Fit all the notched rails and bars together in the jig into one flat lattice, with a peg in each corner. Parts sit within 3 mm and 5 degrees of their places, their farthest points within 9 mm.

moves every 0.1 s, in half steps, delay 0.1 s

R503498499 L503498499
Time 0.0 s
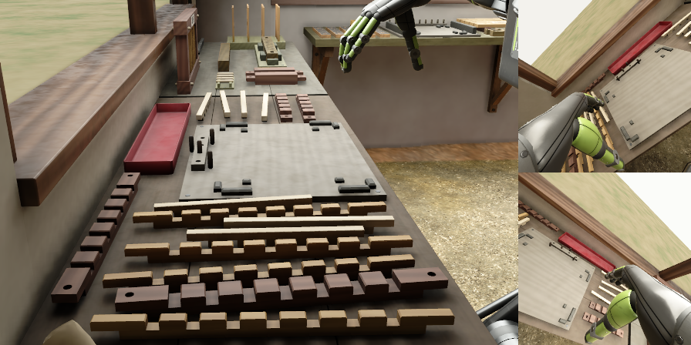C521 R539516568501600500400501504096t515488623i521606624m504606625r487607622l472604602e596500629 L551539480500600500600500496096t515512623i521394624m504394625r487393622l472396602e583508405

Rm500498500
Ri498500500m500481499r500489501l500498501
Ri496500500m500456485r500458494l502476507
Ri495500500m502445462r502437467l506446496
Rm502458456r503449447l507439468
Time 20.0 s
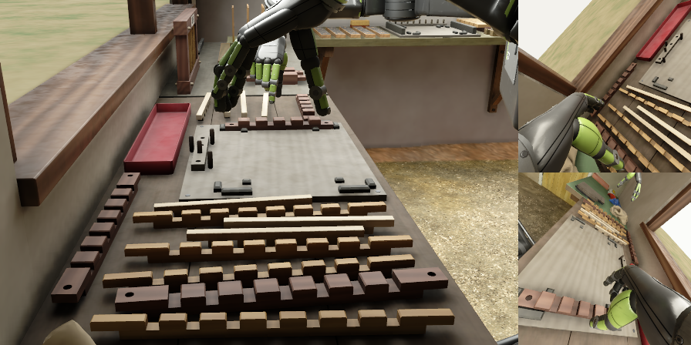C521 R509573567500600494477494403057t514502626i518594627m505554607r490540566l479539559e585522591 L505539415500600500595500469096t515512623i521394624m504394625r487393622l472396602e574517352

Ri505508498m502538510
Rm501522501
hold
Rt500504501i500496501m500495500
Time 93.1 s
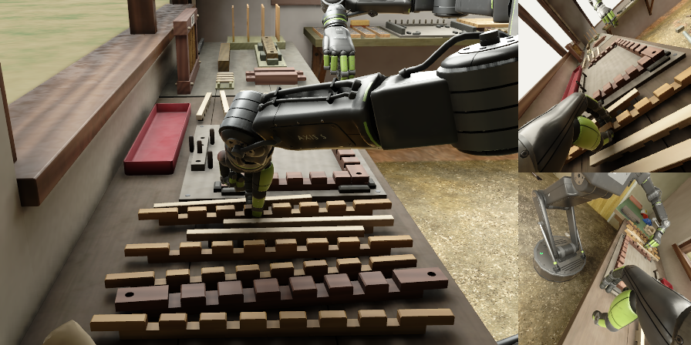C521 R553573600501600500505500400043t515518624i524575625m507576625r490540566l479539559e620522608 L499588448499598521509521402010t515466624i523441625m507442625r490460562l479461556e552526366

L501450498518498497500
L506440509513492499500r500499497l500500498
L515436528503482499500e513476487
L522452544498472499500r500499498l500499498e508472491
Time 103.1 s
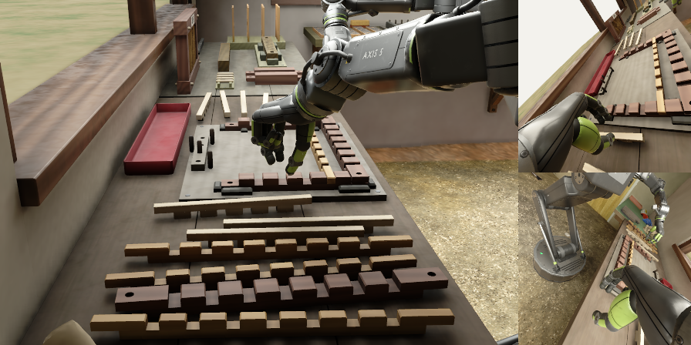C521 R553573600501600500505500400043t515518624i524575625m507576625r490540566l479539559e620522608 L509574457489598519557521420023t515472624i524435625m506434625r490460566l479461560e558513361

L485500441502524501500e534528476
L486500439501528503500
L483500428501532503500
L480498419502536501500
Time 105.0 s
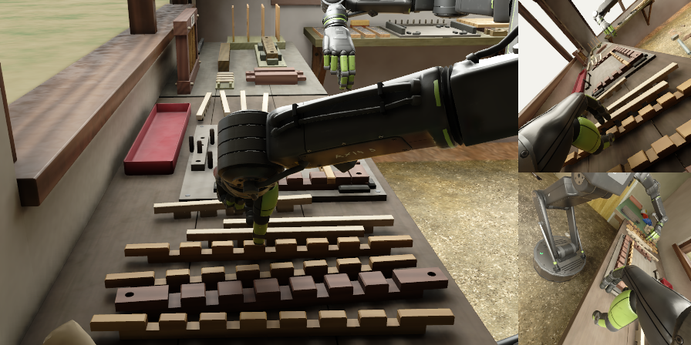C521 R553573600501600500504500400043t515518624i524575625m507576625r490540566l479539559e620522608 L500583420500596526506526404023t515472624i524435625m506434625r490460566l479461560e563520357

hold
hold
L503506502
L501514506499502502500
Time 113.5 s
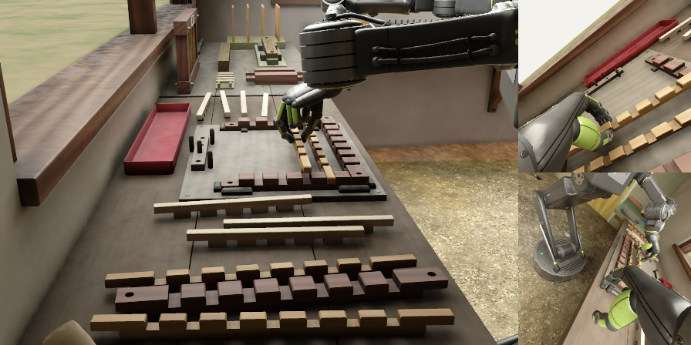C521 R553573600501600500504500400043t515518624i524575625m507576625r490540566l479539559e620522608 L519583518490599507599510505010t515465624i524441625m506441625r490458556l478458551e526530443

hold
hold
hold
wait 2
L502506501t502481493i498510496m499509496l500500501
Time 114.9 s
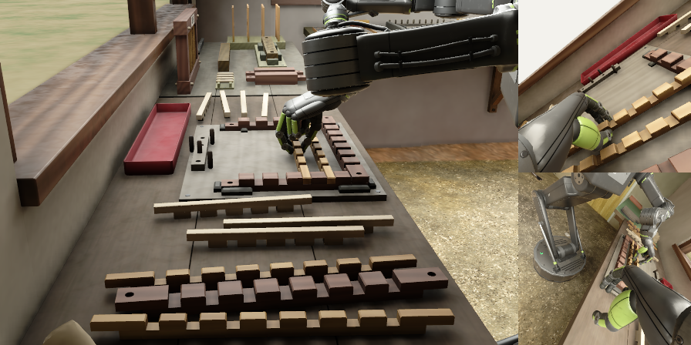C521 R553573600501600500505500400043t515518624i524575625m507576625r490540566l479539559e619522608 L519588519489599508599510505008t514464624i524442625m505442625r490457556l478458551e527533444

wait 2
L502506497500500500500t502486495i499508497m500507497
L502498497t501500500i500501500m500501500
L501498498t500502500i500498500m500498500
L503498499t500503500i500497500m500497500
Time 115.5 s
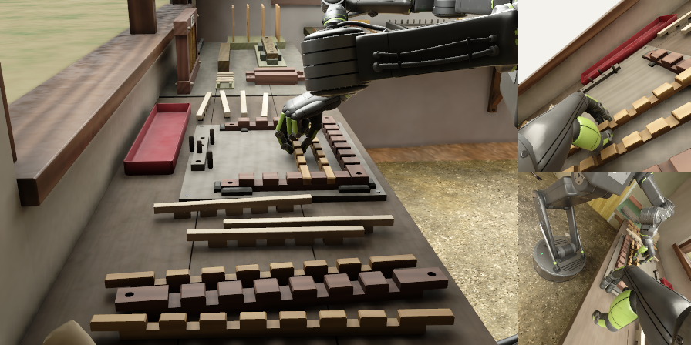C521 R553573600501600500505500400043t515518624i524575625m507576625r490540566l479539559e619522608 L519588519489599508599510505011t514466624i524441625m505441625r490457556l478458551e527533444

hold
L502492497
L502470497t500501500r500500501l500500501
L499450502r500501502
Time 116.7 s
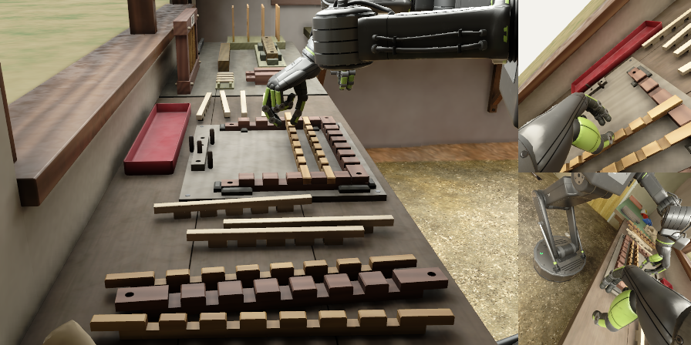C521 R553573600501600500504500400043t515518624i524575625m507576625r490540566l479539559e620522608 L514579539502600501600498505017t515469624i523437625m506437625r490460565l478461559e532527461

L499510497
L501510494
L503508492
L502504489
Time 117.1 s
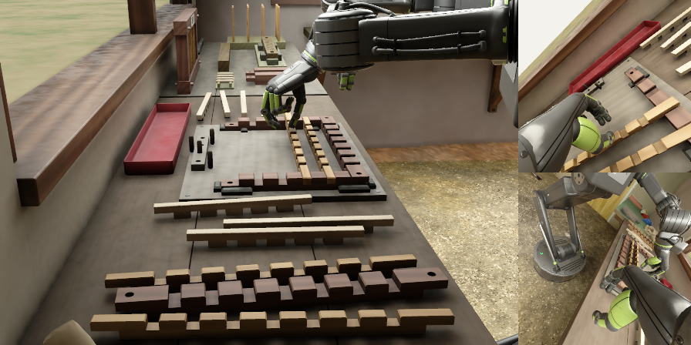C521 R553573600501600500505500400043t515518624i524575625m507576625r490540566l479539559e620522608 L514582539502600501600498505017t515469624i523437625m506437625r490460566l478461560e533528463

L501504491
L501506494
L501508498t499500501
L500512500
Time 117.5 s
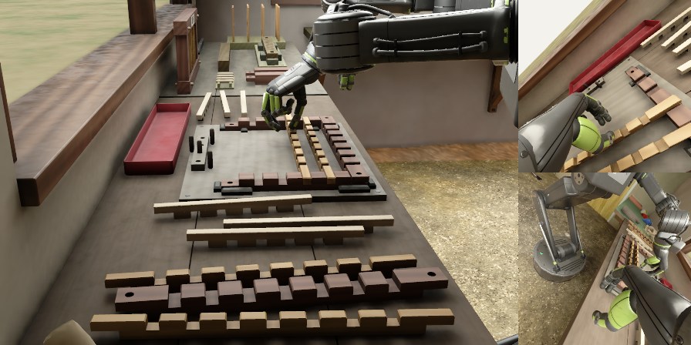C521 R553573600501600500504500400043t515518624i524575625m507576625r490540566l479539559e620522608 L514582539501600502600499505017t516469624i523437625m506437625r490460566l478461560e533528462

L502516501t499501501
L502520501
L502526501498500499500
L503524499
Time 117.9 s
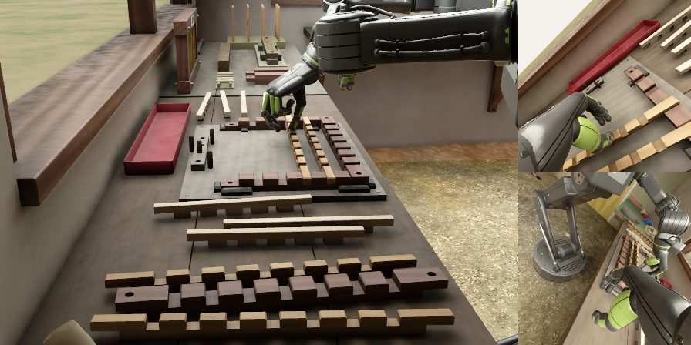C521 R553573600501600500504500400043t515518624i524575625m507576625r490540566l479539559e619522608 L514584539502600502600498505017t514469624i523437625m506437625r490460566l478461560e533529463

L504514498t502502501
Lt503502501
L502514497
Lt504503501
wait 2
L502502497t505506501i500497500m500497500
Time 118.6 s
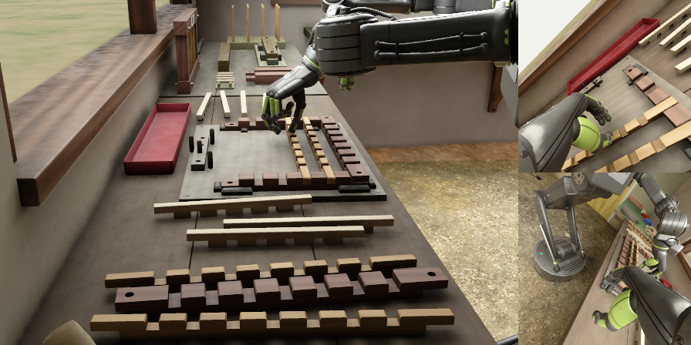C521 R553573600501600500505500400043t515518624i524575625m507576625r490540566l479539559e619522608 L514584540502600502600498505016t513469624i523437625m506437625r490460566l478461560e533530463

L503488495t505507501
L503462483502506501500
L500440462502512501500t500501500e474462458
L497448430500520500500t498498499e464470421
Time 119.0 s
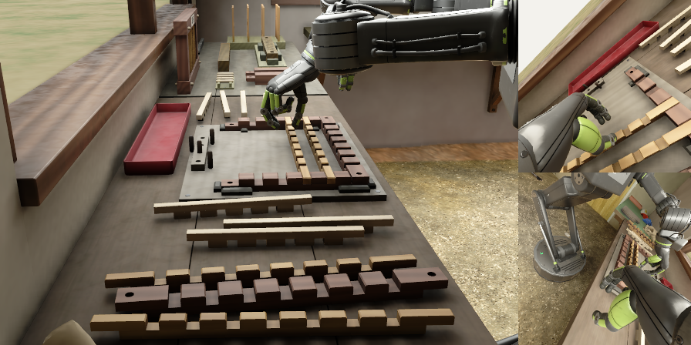C521 R553573601501600500504500400043t515518624i524575625m507576625r490540566l479539559e620522608 L514579538502600502600498502026t518475625i523434625m506434625r490460566l478461560e532528461

L497472406500528500500t497497499e463488394
L493488394500534500500e467494376
L493500390498536499500t499499500e478496373
L494498393498536499500e490494369
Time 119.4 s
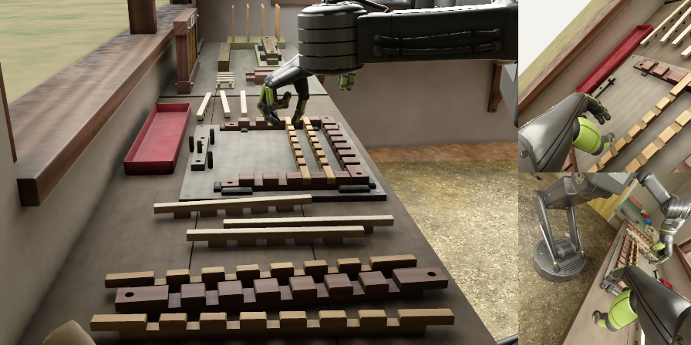C521 R553573600501600500505500400043t515518624i524575625m507576625r490540566l479539559e620522608 L513574518502600502598499480023t515472624i523434625m506434625r490460566l478461560e525524439

L494500393498534499500e502498365
L494498393500534500500e516498366
L495498391500534500500e529498367
L493498390500536500500e543496364
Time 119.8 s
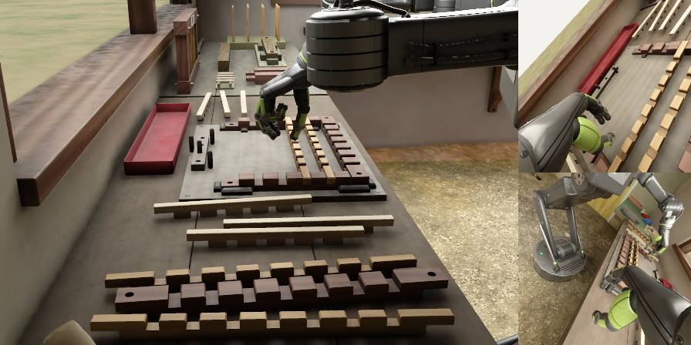C521 R553573600501600500504500400043t515518624i524575625m507576625r490540566l479539559e620522608 L512574495501600501590499456023t515472624i523434625m506434625r490460566l478461560e525523410

L492498391501534498500e555492371
L493500390501534498500
L493498390500534500500
L491498390500534500500
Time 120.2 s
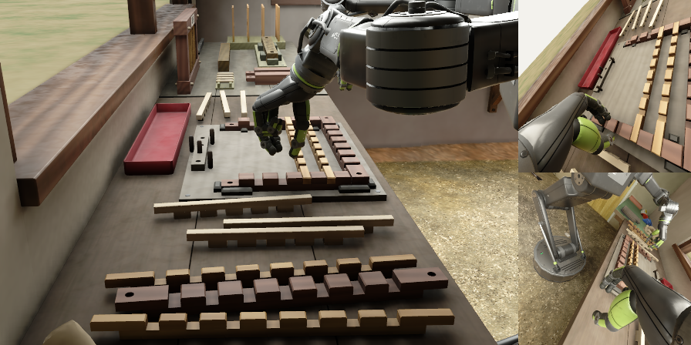C521 R553573600501600500505500400043t515518624i524575625m507576625r490540566l479539559e620523608 L511574472501600501575500434023t515472624i523434625m506434625r490460566l478461560e537522382

L492498391500536500500
L492498391500536500500
L492498389499536502500
L492500389499536502500
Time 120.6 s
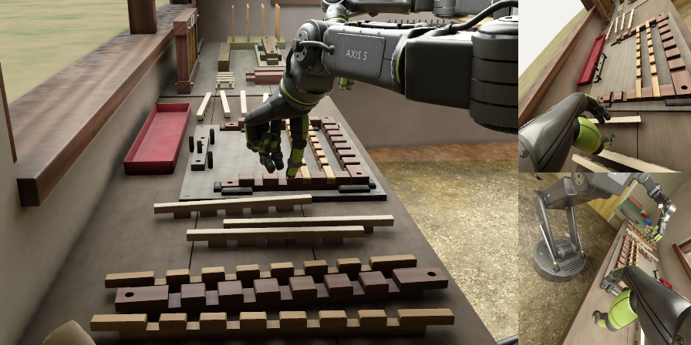C521 R553573600501600500504500400043t515518624i524575625m507576625r490540566l479539559e620523608 L509574448501600501556500417023t515472624i523434625m506434625r490460566l478461560e555521363

L494500393500536500500
L494500393500536500500
L495500395500534500500
L495508402498532499500
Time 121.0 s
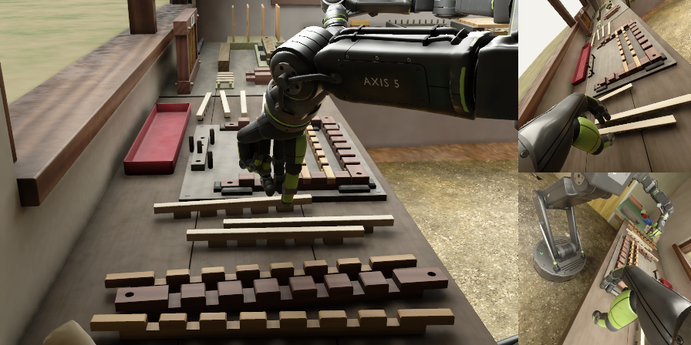C521 R553573600501600500504500400043t515518624i524575625m507576625r490540566l479539559e620523608 L507574425501600501533501406023t515472624i523434625m506434625r490460566l478461560e569520354

L496516412497530501500
L497528432499524502500
L499536452500516500500
L500536474500510500500
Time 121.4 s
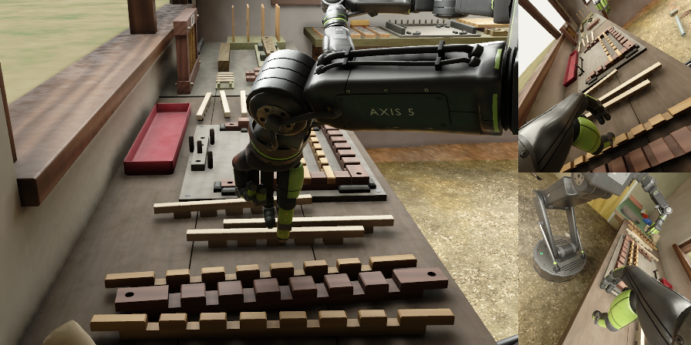C521 R553573600501600500505500400043t515518624i524575625m507576625r490540566l479539559e619523608 L506578408501600501514501401023t515472624i523434625m506434625r490460566l478461560e573520353

L501528491
L501514498
hold
hold
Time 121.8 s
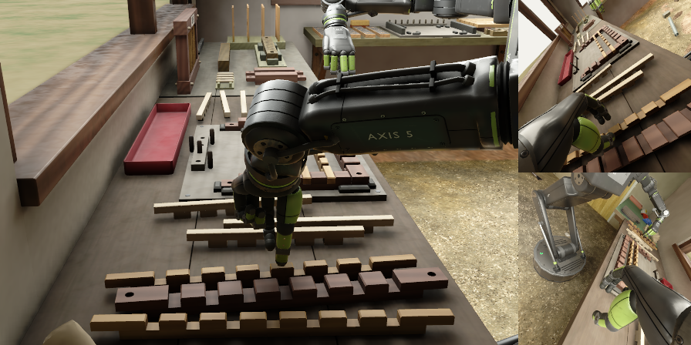C521 R553573600501600500505500400043t515518624i524575625m507576625r490540566l479539559e619523608 L506584406501600501511501401023t515472624i523434625m506434625r490460566l478461560e572521353

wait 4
L503498502
hold
hold
hold
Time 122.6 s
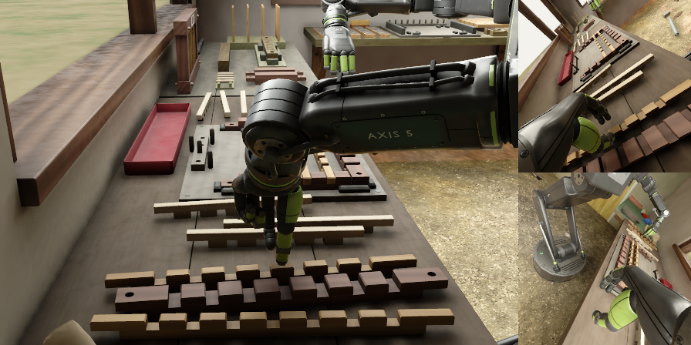C521 R553573600501600500504500400043t515518624i524575625m507576625r490540566l479539559e619523608 L506584406501600501511501401023t515472624i523434625m506434625r490460566l478461560e572521353

L503506499497500501500
L503516499
L503522499
L503524499
L503522499498500499500
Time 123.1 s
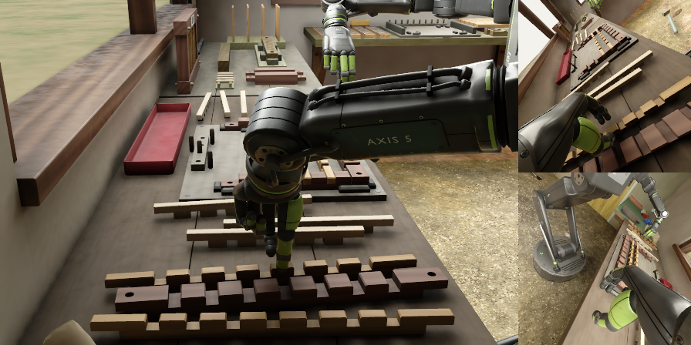C521 R553573600501600500505500400043t515518624i524575625m507576625r490540566l479539559e619523608 L506587406500600500511500401023t515472624i523434625m506434625r490460566l478461560e572521353

L503516499
L501508498
hold
hold
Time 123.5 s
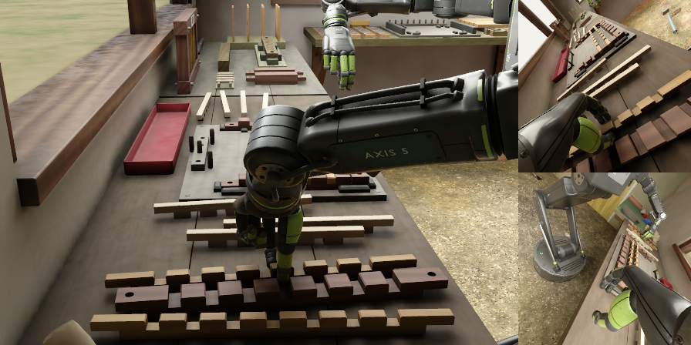C521 R553573600501600500505500400043t515518624i524575625m507576625r490540566l479539559e619523608 L506591406501600499511499401023t515472624i523434625m506434625r490460566l478461560e571522354

L503498499
Lt500496500i500504500m500504500
hold
Lt500496500i500504500m500504500
Lt500496500i500504500m500505500
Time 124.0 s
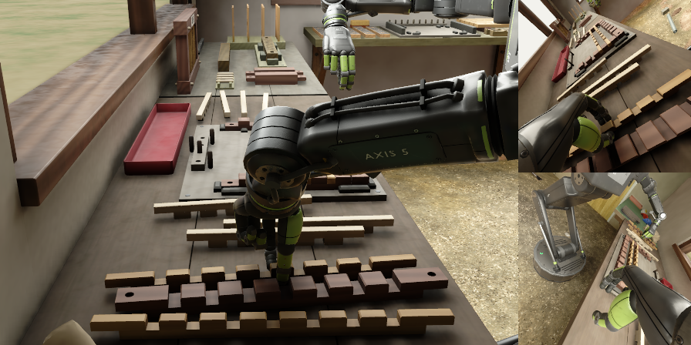C521 R553573600501600500504500400043t515518624i524575625m507576625r490540566l479539559e619523608 L506591406501600499511499401016t515469624i523438625m506438625r490460566l478461560e571522354

Lt500496500i500504500
Lt500496500i500504500m500505500
Lt500499500i501500500m500501500
Lt500494498i500502499m500502499l501500499
Lt501489496i499504498m500504497r500500497l501500497
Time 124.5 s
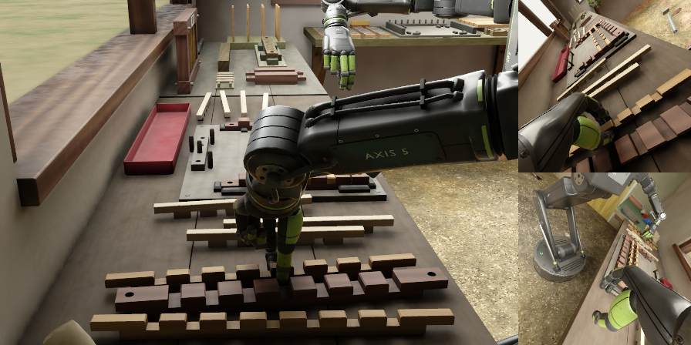C521 R553573600501600500504500400043t515518624i524575625m507576625r490540566l479539559e619523608 L506591406501600499511499401012t515467625i524441626m506441626r490460566l478461560e571522353

Lt501486495i499505498m500506497
L502496501t501488496i499505498r500500497
L502484501501500503500i499506498m499507497r500500497l501499497
L503468502500500504500
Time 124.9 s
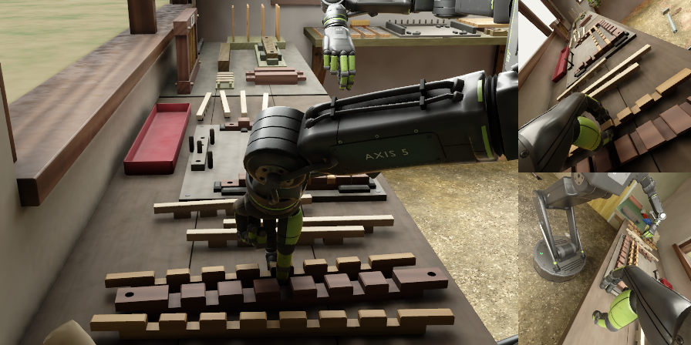C521 R553573600501600500505500400043t515518624i524575625m507576625r490540566l479539559e619523608 L506591406501600499511499401010t516465624i524441625m507441625r491460563l479461557e571522353

L504448500500500504500r500500497
L503432507500498504500r500500497l500500498
L501428532501490503500
L503438559502480501500
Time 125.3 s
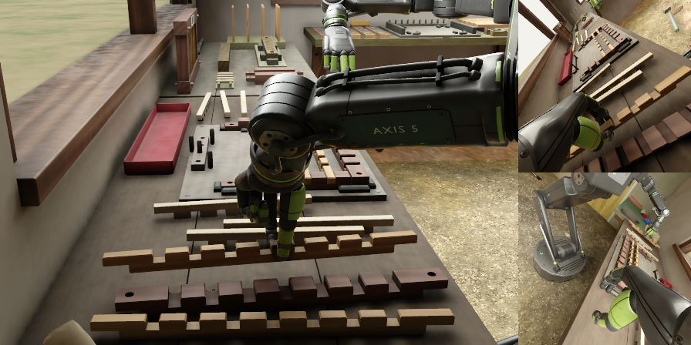C521 R553573600501600500505500400043t515518624i524575625m507576625r490540566l479539559e620523608 L507581407498600499512499401010t516465624i524441625m506441625r491460560l479460554e574520352

L504462588500470500500r499499498l500499498
L505484602500464500500
L505494609500462500500e455500519
Re499496502 L505498609500462500500r500498499l500499499e447496528
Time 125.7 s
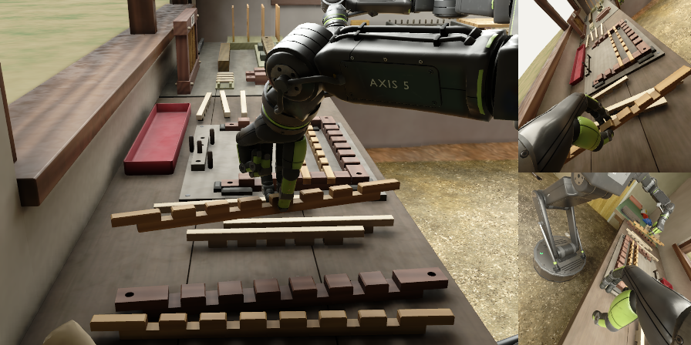C521 R553573600501600500504500400043t515518624i524575625m507576625r490540566l479539559e619523608 L507573423498600498531499405010t515465624i524441625m506441625r490460557l479460552e571520354

L505498609502460501500e437496533
L505498609502460501500
L505496609502460501500
L506498607500460500500
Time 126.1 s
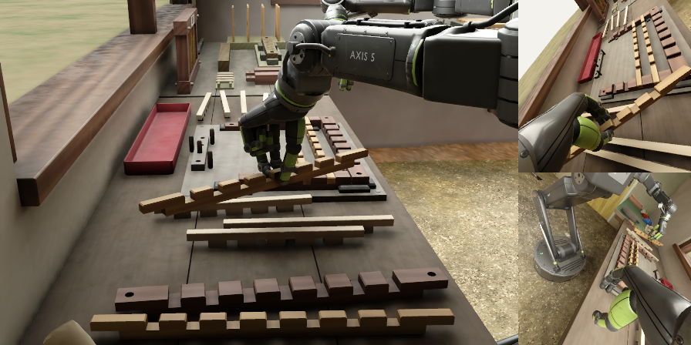C521 R553573600501600500505500400043t515518624i524575625m507576625r490540566l479539559e619523608 L507573447499600497557499418010t515465624i524441625m506441625r490458556l478459551e557520361

L505498609500460500500
L503498608502460501500
L503498608502460501500e421502623
L504498606499460502500e431500629
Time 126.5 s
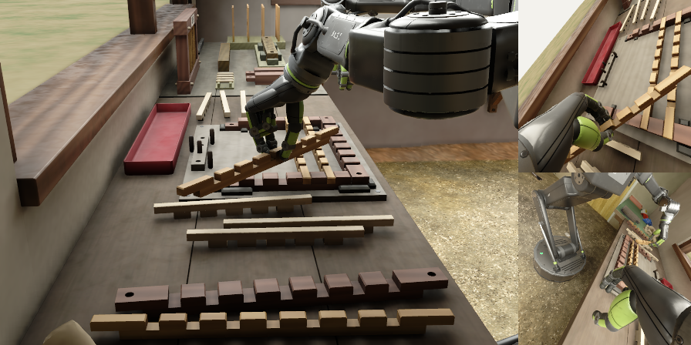C521 R553573600501600500505500400043t515518624i524575625m507576625r490540566l479539559e620523608 L508573471500600497578498437010t515465624i524441625m506441625r490458556l478459551e538522380

L504498606499460502500e443500637
L504498606502460501500e458500639
L504500606502460501500
L504496606502462501500
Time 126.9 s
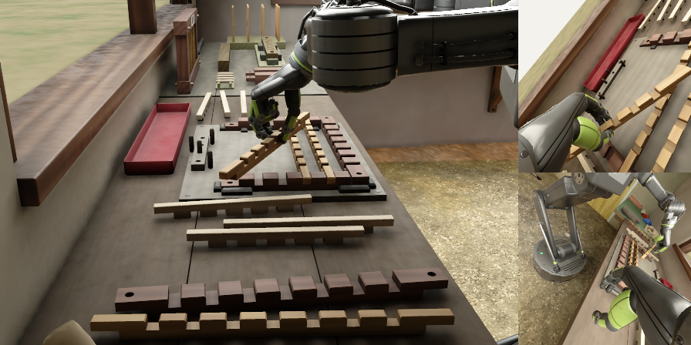C521 R553573600501600500505500400043t515518624i524575625m507576625r490540566l479539559e620523608 L508574494501600497593498463010t515465624i524441625m506441625r490458556l478459551e525522409

L505498605500462500500
L506502600500464500500
L505510586501470503500e521506617
L504518569501474503500e524504593
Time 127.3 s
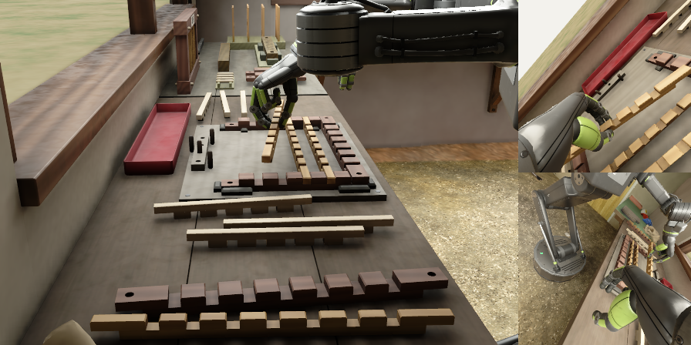C521 R553573600501600500505500400043t515518624i524575625m507576625r490540566l479539559e620523608 L508574517503600497600497491010t516465624i524441625m506441625r490458556l478459551e525524439

L502522542502484501500e519512557
L502524520502492501500e512516534
L500514504
hold
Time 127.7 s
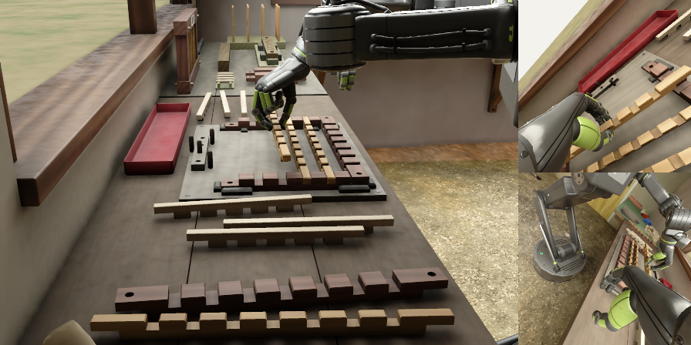C521 R553573600501600500504500400043t515518624i524575625m507576625r490540566l479539559e620523608 L509579528502600497600498504010t516465624i524441625m506441625r490458556l478459551e528526453

hold
hold
hold
hold
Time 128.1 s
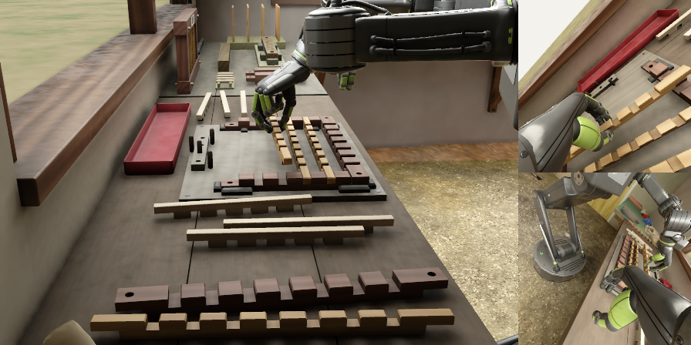C521 R553573600501600500505500400043t515518624i524575625m507576625r490540566l479539559e620523608 L509580528502600497600498504010t516465624i524441625m506441625r490458556l478459551e528526453

hold
hold
hold
L502498497
L501498494
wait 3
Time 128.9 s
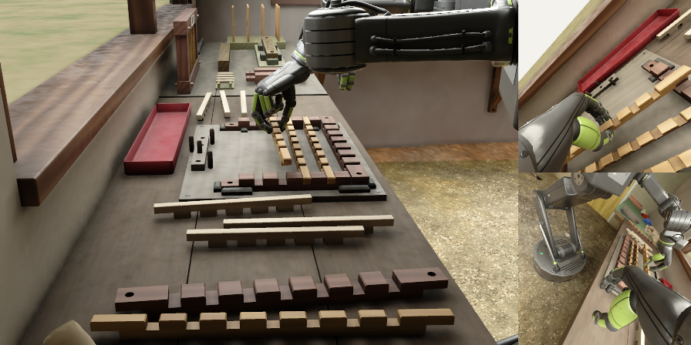C521 R553573600501600500504500400043t515518624i524575625m507576625r490540566l479539559e620523608 L509580527502600497600498504010t516465624i524441625m506441625r490458556l478459551e528526452

L502500501502504501500
L502504501502508501500
L501506498
L501504498
L501502498
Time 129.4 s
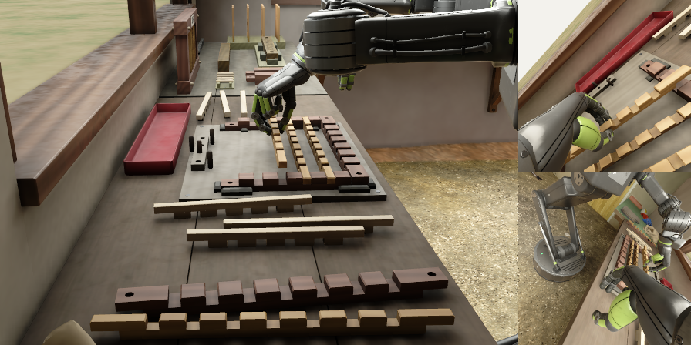C521 R553573600501600500504500400043t515518624i524575625m507576625r490540566l479539559e620523608 L509581528501600498600499501010t516465624i524441625m506441625r490458556l478459551e528527452

hold
hold
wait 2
L502498497
L502502497501500503500
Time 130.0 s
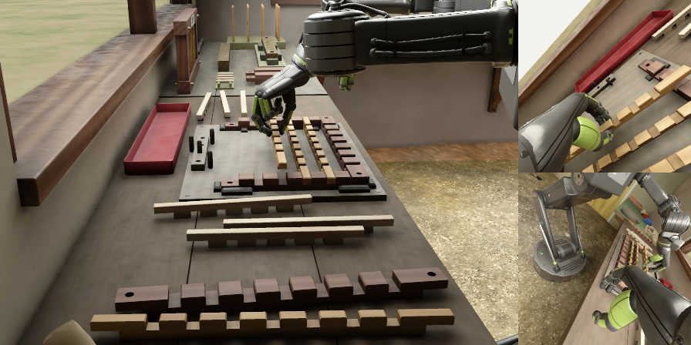C521 R553573600501600500505500400043t515518624i524575625m507576625r490540566l479539559e620523608 L509582528501600498600499501010t516465624i524441625m506441625r490458556l478459551e528527452

L501508498
L501514498
L501516498
L502514497
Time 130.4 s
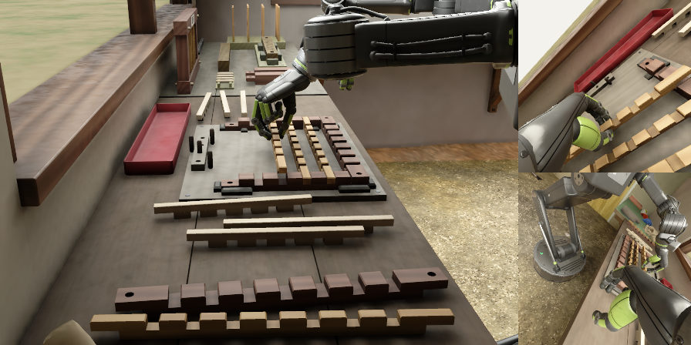C521 R553573600501600500504500400043t515518624i524575625m507576625r490540566l479539559e620523608 L509584528500600498600500501009t515465624i524441625m506441625r490458556l478459551e528528452

L502510497
hold
hold
hold
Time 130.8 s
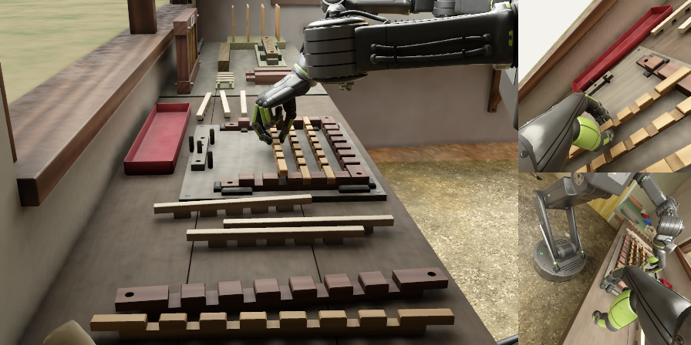C521 R553573600501600500504500400043t515518624i524575625m507576625r490540566l479539559e620523608 L509586528500600498600500501010t516466624i524441625m506441625r490458556l478459551e528530452

hold
L500502500t501480493i498510497m500509496l500500501
L501508503t502472488i497515495m499514494
L502514504t503471487i497515494m499514493r500499500
L501516503
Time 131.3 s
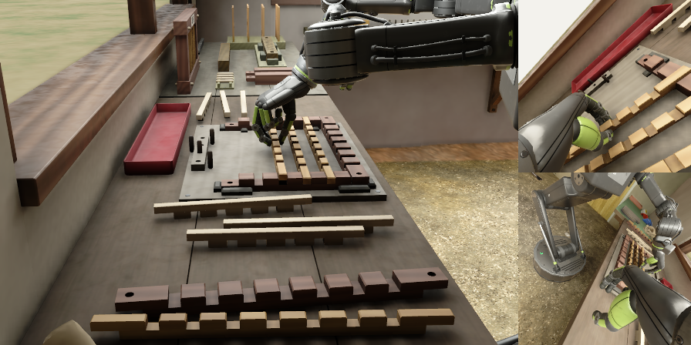C521 R553573600501600500505500400043t515518624i524575625m507576625r490540566l479539559e620523608 L509587528500600498600500501008t515465624i523442625m506442625r490458556l478458552e529530452

L501520498l500500499
L502520497
L502516497
hold
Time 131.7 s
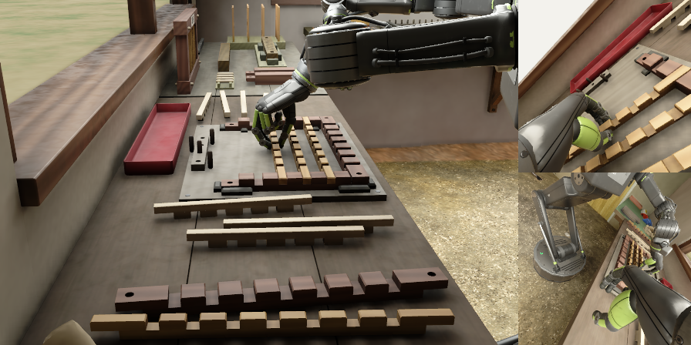C521 R553573600501600500505500400043t515518624i524575625m507576625r490540566l479539559e620523608 L509589528500600499600500501008t514465624i522442625m506442624r490457556l478458551e529532453

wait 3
L502506497t502485495i500507498m500507497
L502500497500500500500t500499500i500501500m500501500
L501498498t500502500i500498500m500498500
Lt500504500i499496500m500496500
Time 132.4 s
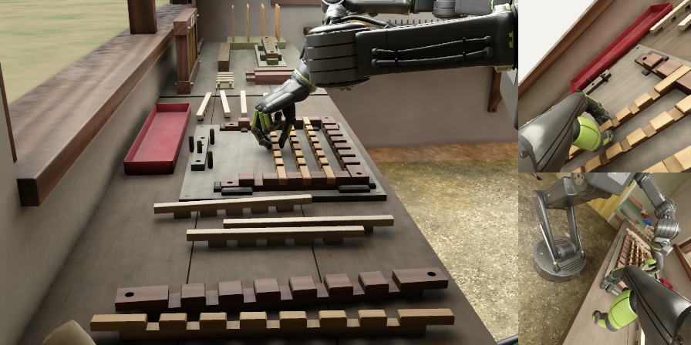C521 R553573600501600500505500400043t515518624i524575625m507576625r490540566l479539559e619523608 L508589528500600499600500501010t514467624i523442625m506442625r490457556l478459551e529532453

Li499495500m500495500
L504496498t500502500i500497500
L502484497t500502500r500501502l501501502
L500468496i501499500m500498500r500503504l500501503
